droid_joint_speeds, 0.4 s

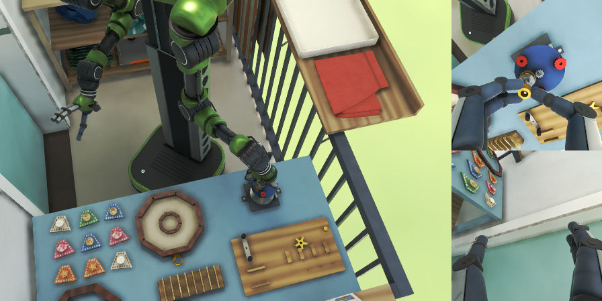R joints -10 -45 138 7 -49 12, 391 -169 226, 99 7 -15, 16 -26 95, 126, tips 0 -75 146, 12 74 147, -12 74 147. L joints 69 -9 123 -18 -84 -153, 178 557 142, -1 -9 -100, -16 98 -9, 8, tips 0 13 129, 12 -13 130, -12 -12 130. Torso joints 756. Base. Camera 811 724 1674, -40 -20 -89, -51 86 3

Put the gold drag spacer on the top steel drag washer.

[0.00, 0.00, 0.00, 0.00, 0.00, 0.00, 0.00, 0.000, 0.000, 0.000, 0.000, 0.000, 0.000, 0.000, 0.000, 0.000, 0.00, -0.02, -0.05, 0.00, 0.07, 0.02, 1.00, 0.000, 0.000, 0.000, 0.000, 0.000, 0.000, 0.000, 0.000, 0.000, 0.000, 0.000, 0.000, 0.000]
